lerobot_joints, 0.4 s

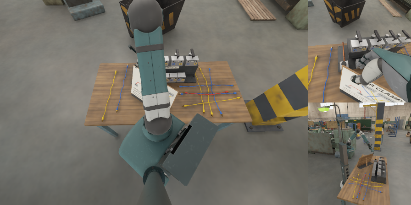R joints 41 32 114 8 57, 487 -321 1141, 37 35 -86, 5 -93 -36, 36, tips 15 22 125, 21 72 126, 4 72 126. Torso joints 880. Base. Head -51 63. Camera -21 123 1811, 28 -35 -89, -78 -62 0
{"j1.pos": 40.9, "j2.pos": 32.1, "j3.pos": 114.4, "j4.pos": 8.3, "j5.pos": 57.3, "grip.pos": 37, "thumb_x.pos": 15.4, "thumb_y.pos": 21.7, "thumb_z.pos": 124.7, "index_x.pos": 21.1, "index_y.pos": 72.4, "index_z.pos": 125.6, "middle_x.pos": 4.2, "middle_y.pos": 72.2, "middle_z.pos": 125.7, "t1.pos": 880.0, "forward.pos": 0.0, "left.pos": 0.0, "turn_left.pos": 0.0, "pan.pos": -51.4, "tilt.pos": 63.1}

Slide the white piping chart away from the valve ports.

{"j1.pos": 39.6, "j2.pos": 36.9, "j3.pos": 114.4, "j4.pos": 3.3, "j5.pos": 57.2, "grip.pos": 37, "thumb_x.pos": 15.5, "thumb_y.pos": 21.5, "thumb_z.pos": 124.7, "index_x.pos": 21.1, "index_y.pos": 72.1, "index_z.pos": 125.9, "middle_x.pos": 4.2, "middle_y.pos": 71.6, "middle_z.pos": 125.0, "t1.pos": 880.0, "forward.pos": 0.1, "left.pos": 0.0, "turn_left.pos": 0.0, "pan.pos": -51.3, "tilt.pos": 63.1}
